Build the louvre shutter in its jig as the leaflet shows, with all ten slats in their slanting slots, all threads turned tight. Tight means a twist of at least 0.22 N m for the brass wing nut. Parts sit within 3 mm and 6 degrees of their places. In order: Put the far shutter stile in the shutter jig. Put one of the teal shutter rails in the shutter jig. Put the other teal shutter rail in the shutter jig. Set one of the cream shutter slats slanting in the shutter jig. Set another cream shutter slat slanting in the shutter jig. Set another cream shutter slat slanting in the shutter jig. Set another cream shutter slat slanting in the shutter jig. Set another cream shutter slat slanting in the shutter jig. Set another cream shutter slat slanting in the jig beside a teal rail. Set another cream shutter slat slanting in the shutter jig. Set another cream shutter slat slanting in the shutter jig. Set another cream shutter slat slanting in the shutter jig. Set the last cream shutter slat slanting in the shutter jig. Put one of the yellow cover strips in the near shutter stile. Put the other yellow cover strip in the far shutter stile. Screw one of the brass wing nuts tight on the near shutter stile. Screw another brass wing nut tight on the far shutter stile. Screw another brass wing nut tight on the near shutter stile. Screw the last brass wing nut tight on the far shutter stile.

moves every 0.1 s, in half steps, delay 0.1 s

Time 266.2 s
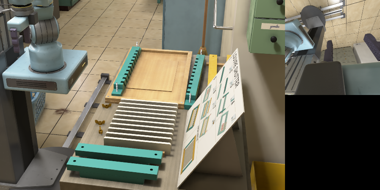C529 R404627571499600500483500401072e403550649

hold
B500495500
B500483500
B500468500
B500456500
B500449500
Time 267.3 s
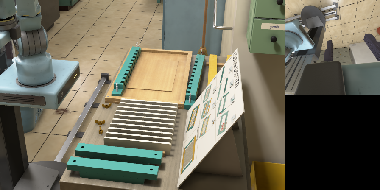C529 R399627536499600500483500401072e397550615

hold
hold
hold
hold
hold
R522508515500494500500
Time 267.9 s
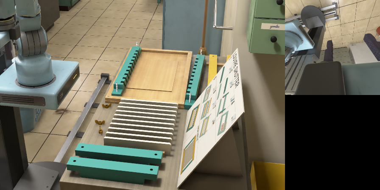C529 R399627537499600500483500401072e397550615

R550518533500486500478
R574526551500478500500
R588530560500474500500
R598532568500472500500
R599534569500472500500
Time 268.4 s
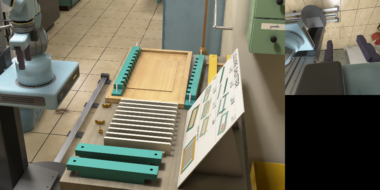C529 R416633549499600500501500400050e398549623

R599536569500472500500
R597534566500472500500
R598534567500470500500
R599534569501470499500
R598534567501472499500
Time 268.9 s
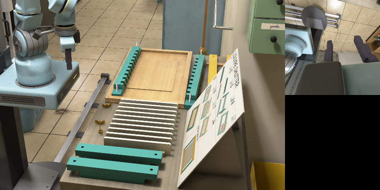C529 R444642568499600500529500404050e404549625

R598534567500472500500
R601534568500472500500
R599534566500472500500
R598534567500472500500
R598534567501472499500
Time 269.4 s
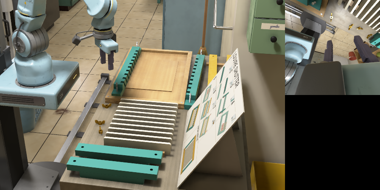C529 R472652586499600500554500416050e418553622

R599534569501472499500
R599534566500472500500
R601534568500470500500
R599534566501472499500
R598534565500472497500
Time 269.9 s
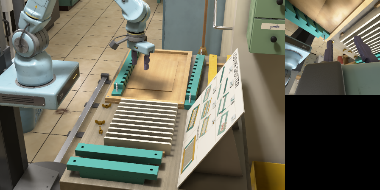C529 R499662605498600500575501434050e439562622

R601534568499470499500
R601534568500470500500
R601534568501472499500
R599534566501472499500
R597534566500472500500
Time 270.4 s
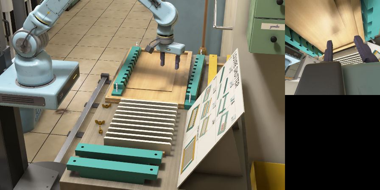C529 R527671624499600500590501457050e461578627

R594534563500474500500
R587532556499476499500
R562532538500482497500
R533530521501490499500
R514518506
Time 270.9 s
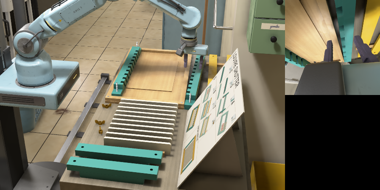C529 R548680638499600500597501477050e475595633

R504506502
hold
hold
hold
R509508495499500499500
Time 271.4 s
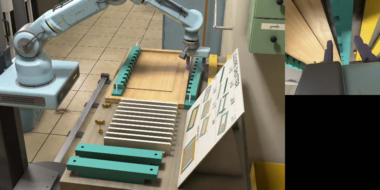C529 R549682639499600500597501478050e476596633

R514516492
R512530495
R504534499501500499500
R503528500
R504514499
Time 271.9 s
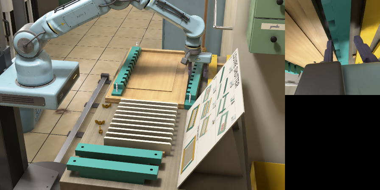C529 R552689638500600500597500478050e479601632

hold
hold
R500500500500500500460
R501500501500500500460
R501500501500500500460
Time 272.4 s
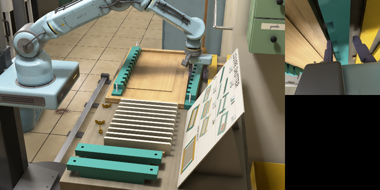C529 R552689638500600500597500478037e479601632

R500500500500500500464
hold
hold
hold
hold
R500484500
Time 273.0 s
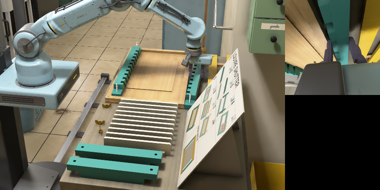C529 R552689638500600500597500478036e479601632

R500466500
R500450500
R499448501
R484464509501498499500
R464486520501496499500
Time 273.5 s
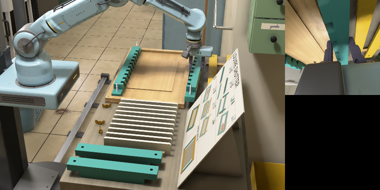C529 R551680639500600501598500478036e476596632

R442494529501496499500
R431494537504494499500
R441500530504494499500
R462508518
R483506508
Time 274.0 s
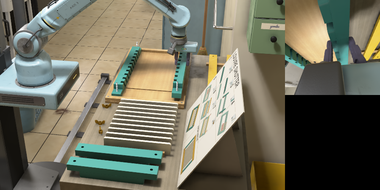C529 R536680646501600503598499483036e468584633

hold
R500498500
hold
hold
R500496500
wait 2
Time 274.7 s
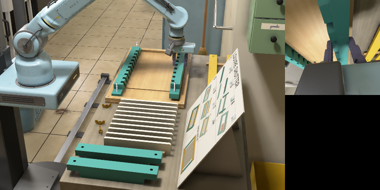C529 R536680646501600503598500483036e467584633

hold
R499508501
R499516501
R499514499
R499506493
R499504496497500500500
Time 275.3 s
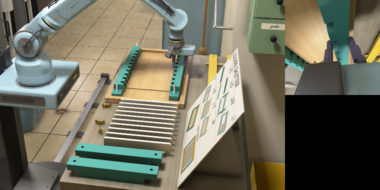C529 R535683646501600503598500483036e468585633

R500506500494498500500
R504504502494498500500
R507502499
R504508499
R500512500
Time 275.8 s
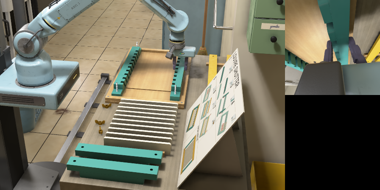C529 R536685646500600500599500483036e470587635

R500508500
hold
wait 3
R500500500500500500510
hold
hold
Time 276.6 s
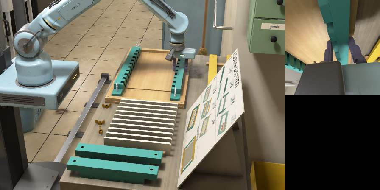C529 R536687646500600500599500483041e470588635

hold
R499486501
R496458501
R490446490500504500503
R486458467500510500500
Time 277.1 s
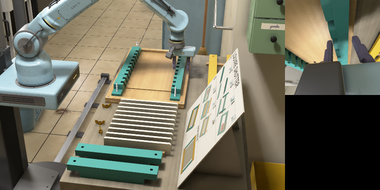C529 R535681646501600500599499483046e467583634

R477478437500518500500
R467492408501526501500
R462496388501532501500
R461498384500534500500
R461498387500534500500
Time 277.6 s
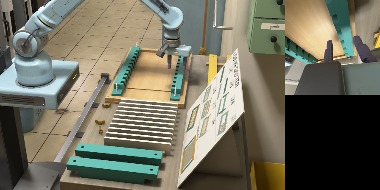C529 R527676623500600500592500461049e459577623

R459498385499532501500
R461498384499532501500
R459496385500534500500
R459498382500534500500
R459498385500532500500
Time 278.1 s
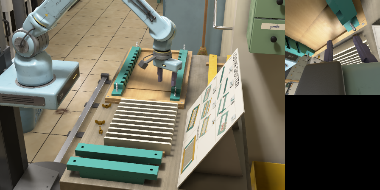C529 R516676592500600500575500434049e453575610

R459498385500534500500
R459496382500534500500
R459498382500534500500
R461498384500532500500e489518456
R459498382500534500500e490520454
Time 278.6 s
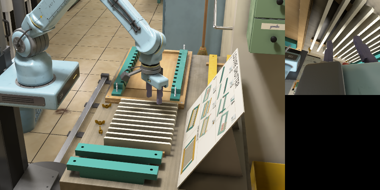C529 R504675560500600500550500414049e448578597

R459498385500534500500
R459498385500532500500
R459498385500532500500
R461496384499534501500
R461496384500534500500
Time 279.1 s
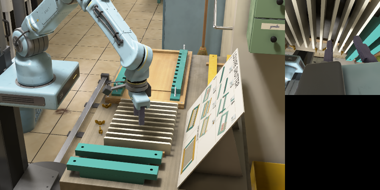C529 R493674528500600500521500402049e445587582

R459498385500534500500
R459498385500532500500
R462504388500532500500
R464516400500530500500
R473528427499522499500
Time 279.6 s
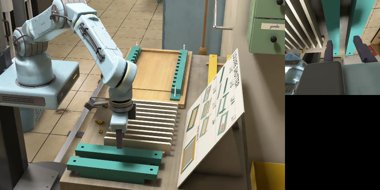C529 R482675497500600501489501401049e442606564

R489540464
R499534490499502501500
R501518499
hold
hold
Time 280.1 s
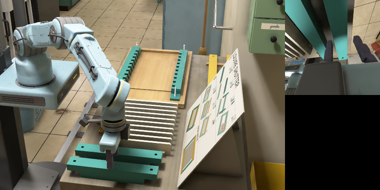C529 R479682489499600500482500402049e442613560

hold
hold
R497506503
R493516504
R494524503
R499526499
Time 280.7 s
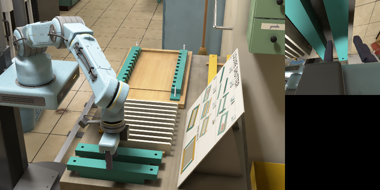C529 R478684490500600500482500402049e442613560

R500526500
R500522500
R500516497
R500510494
hold
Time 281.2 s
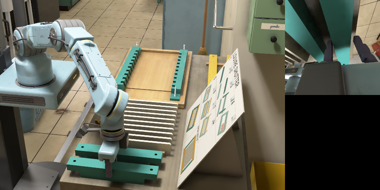C529 R478690489500600500482500402049e442616559

hold
R500502500500500500460
R500500500500500500460
R500500500500500500460
R500500500500500500462
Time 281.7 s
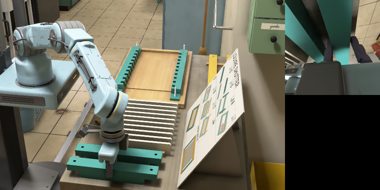C529 R478690489500600500482500402038e442616559

hold
hold
hold
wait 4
R500500503
hold
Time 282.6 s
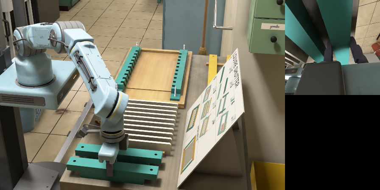C529 R478690489500600500482500402037e442616559

hold
hold
R500480500
R501458501
R502434514
